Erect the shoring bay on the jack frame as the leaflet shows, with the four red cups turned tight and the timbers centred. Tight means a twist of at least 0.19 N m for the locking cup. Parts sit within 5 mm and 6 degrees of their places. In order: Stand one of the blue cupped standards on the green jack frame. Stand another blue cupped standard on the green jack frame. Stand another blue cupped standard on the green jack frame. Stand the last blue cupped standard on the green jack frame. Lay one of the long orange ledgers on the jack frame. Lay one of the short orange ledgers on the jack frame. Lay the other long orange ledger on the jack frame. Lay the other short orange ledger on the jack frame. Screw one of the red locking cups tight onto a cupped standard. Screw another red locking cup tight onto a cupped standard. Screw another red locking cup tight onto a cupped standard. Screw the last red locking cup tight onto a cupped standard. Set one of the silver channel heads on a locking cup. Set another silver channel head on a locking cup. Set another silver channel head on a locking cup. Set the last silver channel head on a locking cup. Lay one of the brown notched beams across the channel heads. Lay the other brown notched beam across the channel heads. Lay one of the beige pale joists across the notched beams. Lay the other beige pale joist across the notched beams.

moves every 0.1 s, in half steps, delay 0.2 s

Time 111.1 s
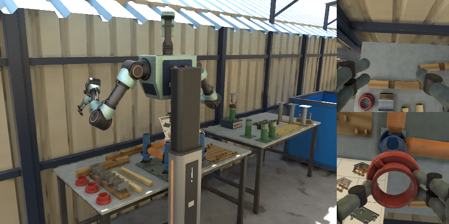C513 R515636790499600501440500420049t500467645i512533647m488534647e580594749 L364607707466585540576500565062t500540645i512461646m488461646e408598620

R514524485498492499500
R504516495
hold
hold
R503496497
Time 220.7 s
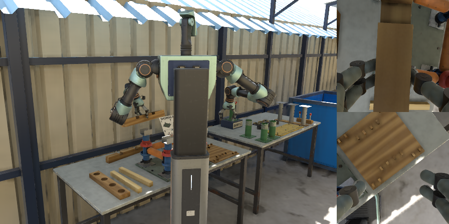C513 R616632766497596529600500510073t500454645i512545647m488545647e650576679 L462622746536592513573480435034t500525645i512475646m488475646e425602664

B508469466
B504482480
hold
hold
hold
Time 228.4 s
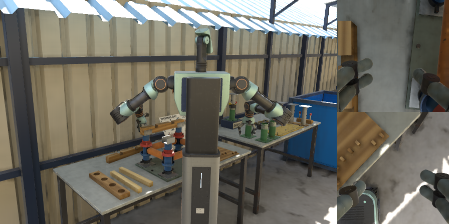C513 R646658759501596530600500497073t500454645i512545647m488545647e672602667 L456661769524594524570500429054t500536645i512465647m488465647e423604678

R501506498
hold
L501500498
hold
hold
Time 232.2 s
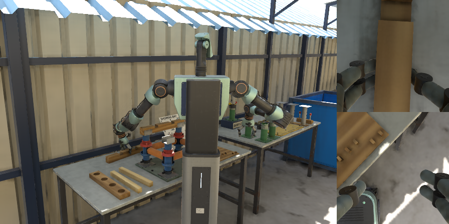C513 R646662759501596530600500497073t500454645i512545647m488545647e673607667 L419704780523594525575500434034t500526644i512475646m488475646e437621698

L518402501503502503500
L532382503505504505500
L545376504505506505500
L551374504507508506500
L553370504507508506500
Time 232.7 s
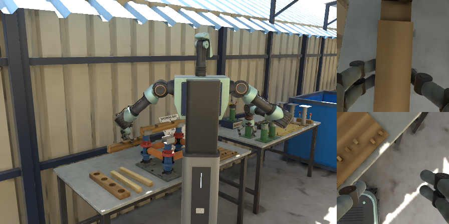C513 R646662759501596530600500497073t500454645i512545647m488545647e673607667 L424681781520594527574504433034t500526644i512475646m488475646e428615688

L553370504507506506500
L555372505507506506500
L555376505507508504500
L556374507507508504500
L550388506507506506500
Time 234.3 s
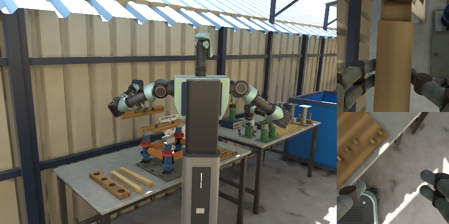C513 R647662759501596529600500497073t500454645i512545647m488545647e674607667 L451621784514592536564519426034t500526644i512475646m488475646e417596694

B476472501
B471466501
B467461500
B463457500
B459453501
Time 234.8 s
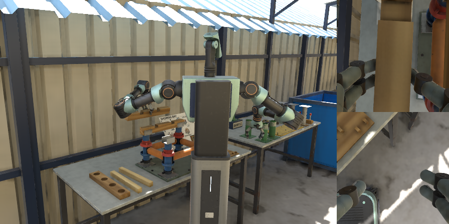C513 R660662746501596529600500497073t500454645i512545647m488545647e686606656 L464621772513592536564520426034t500526644i512475646m488475646e429596683

B456450501
B454448501
B454447501
B455448501
B456449501
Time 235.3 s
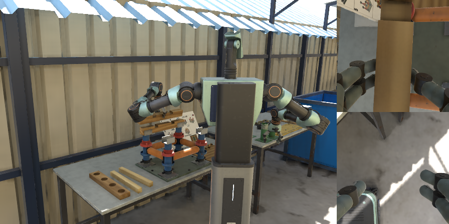C513 R686662723501596530600500497073t500454645i512545647m488545647e711607633 L489621748513592536565519426034t500526644i512475646m488475646e454596659

B458452500
B460454500
B463457501
B468463501
B472468500
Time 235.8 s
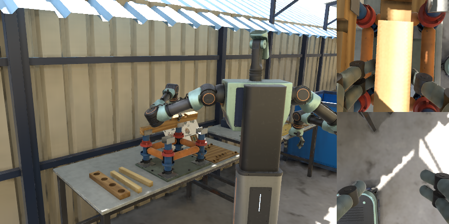C513 R711662700501596530600500498073t500454645i512545647m488545647e736607610 L515621724513592536565520426034t500526644i512475646m488475646e480597635

B478475500
B484482501
B490489501
B496495500
hold
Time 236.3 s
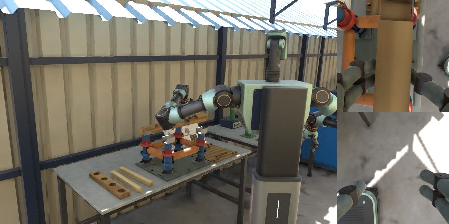C513 R725662687500595530600500498073t500454645i512545647m488545647e752607596 L529621711513592536565520427034t500526644i512475646m488475646e496597621

hold
hold
hold
hold
hold
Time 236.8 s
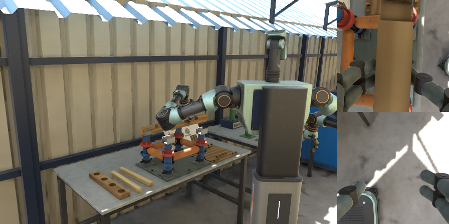C513 R725662687501596529600500498073t500454645i512545647m488545647e753607595 L529621711513592536565519426034t500526644i512475646m488475646e497596620

hold
hold
hold
L502504501
L503516503499500502500
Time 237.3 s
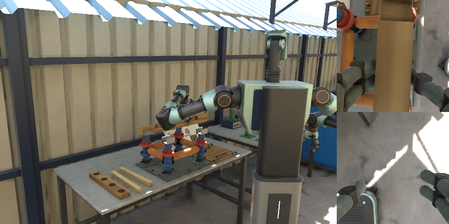C513 R726662687501596530600500498073t500454645i512545647m488545647e753607595 L529621711513592536565520426034t500526644i512475646m488475646e497596620

L505530504
L505536504499502502500
L502534501
L501526496
L499512496
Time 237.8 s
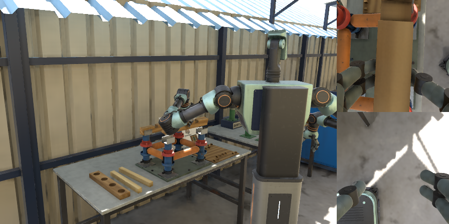C513 R726662687501596529600500498073t500454645i512545647m488545647e753607595 L530629712512593535564520426034t500526644i512475646m488475646e501603621

hold
hold
hold
L501508498498500499500
L498518499495500496500
L498518499488500490500
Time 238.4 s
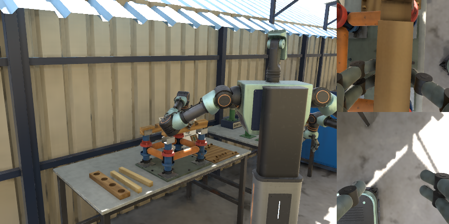C513 R726662687501596530600500498073t500454645i512545647m488545647e753607595 L530632712512593535564520426034t500526644i512475646m488475646e502605620

L498510501481500484500
L498510501481500484500
L498518501485500487500
L498530499
L498538499
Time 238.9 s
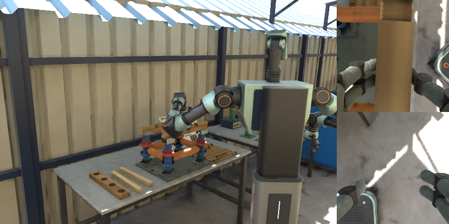C513 R726662687501596530600500498073t500454645i512545647m488545647e753607595 L530635713521595525565505424034t500526644i512475645m488475646e506609625

L496540501t500471488i500519495
L498520501
L499506496
Lt500471488i500521493
L499498496500500500500
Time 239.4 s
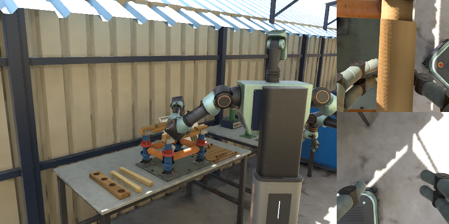C513 R726662687501596529600500498073t500454645i512545647m488545647e753607595 L529643713524595521565500424034t500527644i512476646m488475646e509613626

hold
L499500498t500479493i500517495m500518495
Lt500493498i500506499m500506499
L501498498t500501500i500499500m500499500
Lt500502500i500498500m500498500
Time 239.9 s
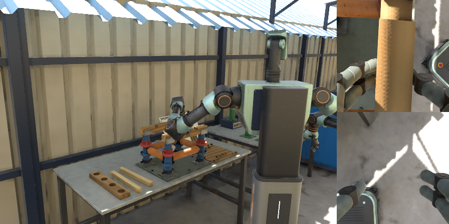C513 R726662687501596530600500498073t500454645i512545647m488545647e753607595 L529643713524595521565500424034t500526644i512475646m488474646e509613625

L501496498t500503500i500497499m500497499
Lt500504500i500497499m500496499
L501492498t500509501i500492500m500493500
L499470498t500507501
L495448496500498500500
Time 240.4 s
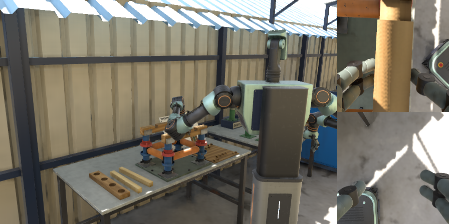C513 R726662687501596530600500498073t500454645i512545647m488545647e753607595 L529643713524595521565500424041t500529644i512471646m488471646e509613626

L476440496498488501500i500498500
L452442495498478501500
L413462492495460503500
L382486490493444504500t500496500i500504500m500504500
L376520484490440506500i500505500m500505500
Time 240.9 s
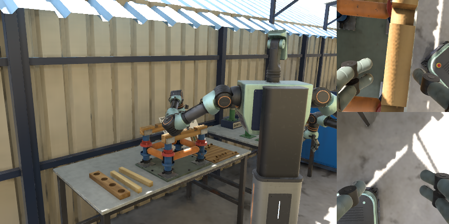C513 R726662687501596530600500498073t500454645i512545647m488545647e753607595 L524631713522595522571500430054t500536645i512465647m488465647e504605627

L381548480492440506500t500495500m500505500
L391568474493440504500t500499500i500501500m500501500
L401580468493440504500t500494499i500505499m500505499
L406584464493442504500t500498500i500503500m500502500
L406586457495442503500t500494499i500505499m500505499
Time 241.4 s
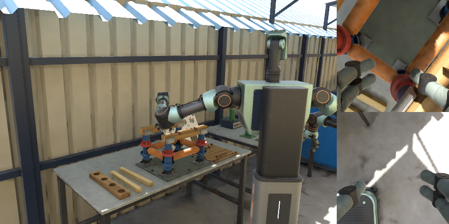C513 R726662687501596530600500498073t500454645i512545647m488545647e753607595 L492639709506598521598499478045t500532645i512469647m488469647e495594618

L406584451499440502500t500501500i500499500m500500501
L405582447501440502500t500501500i500500501
L408580441503442503500t500502501i500499501m500499500
L412578434507444506500
L422574431510448507500
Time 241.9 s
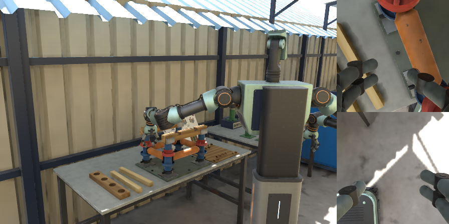C513 R726662687501596530600500498073t500454645i512545647m488545647e753607595 L466662697494598517595500532040t500529645i512471646m488472647e495595612

L430572429512454508500
L455564446510470507500
L479550469507484506500
L493526488
hold
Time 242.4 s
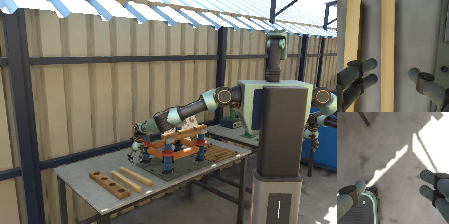C513 R726662687501596530600500498073t500454645i512545647m488545647e753607595 L446683680481596520572500569041t500529645i512471647m488472646e495597605

L502498499
hold
L501500498
L501516498
L501538498
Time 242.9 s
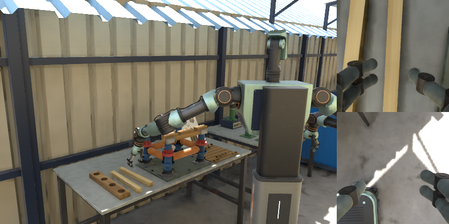C513 R726662687501596530600500498073t500454645i512545647m488545647e753607595 L445687679479596521570500571041t500529645i512471647m488472646e496599605

L500564500
L500578500t500496500i500505500m500504500
L504570501t500495500i500506500
L502552499t500495500m500504500
L502524499t500495500i500506500m500504500
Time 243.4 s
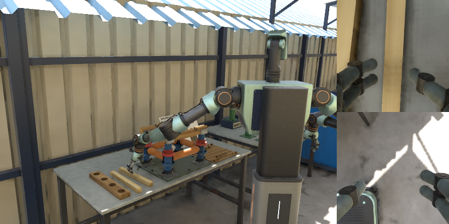C513 R726662687501596530600500498073t500454645i512545647m488545647e753607595 L445699679479596521570500571040t500529645i512472647m488472646e503609612

L501506496t500495500i500506500m500504500
Lt500495500i500501500m500504500
L501498498t500500499m500504500
Lt500499499i500502499m500499500
Lt500488496i500512497m500508498
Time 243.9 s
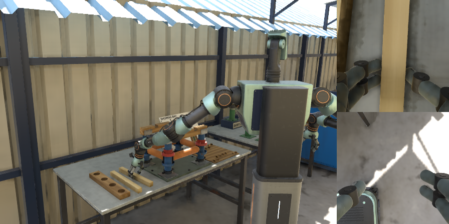C513 R726662687501596530600500498073t500454645i512545647m488545647e753607595 L445706679479596521570500571027t500523646i512479647m488478646e507613617

Lt500477491i500520493m500516494
Lt500470486i500525490m500523491
hold
L500496500
hold
hold
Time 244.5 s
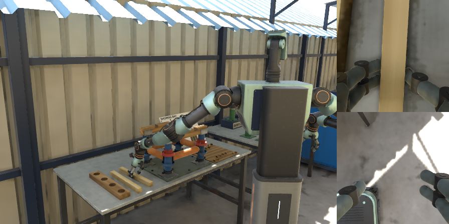C513 R726662687501596530600500498073t500454645i512545647m488545647e753607595 L445707679479596521570500571024t500520645i512480647m488479646e507613617

hold
L501480498
L500460500
L501432511
L502408521501500498500
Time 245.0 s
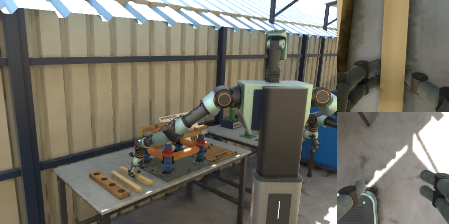C513 R726662687501596530600500498073t500454645i512545647m488545647e753607595 L445704679479596521570500571024t500520645i512480647m488479646e506613616

L502386538501500496500
L503378549500500494500
L505372555502500494500
L509376557502500494500
L511374557502498494500
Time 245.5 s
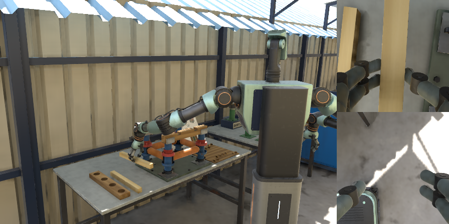C513 R726662687501596530600500498073t500454645i512545647m488545647e753607595 L446677689482596521570498571024t500520645i512480647m488479646e498601611

L514376556502498494500
L521374553504500495500
L530378548504500495500
L545388541505498495500
L562402538505500495500
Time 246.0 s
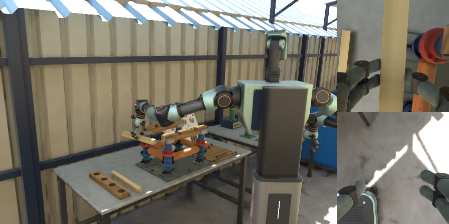C513 R726662687501596530600500498073t500454645i512545647m488545647e753607595 L450644704486596523569493572024t500520645i512480647m488479646e495592620

L585424536507502496500
L606450538507504496500
L620472537509508496500
L625486535509510496500
L607504525507508496500
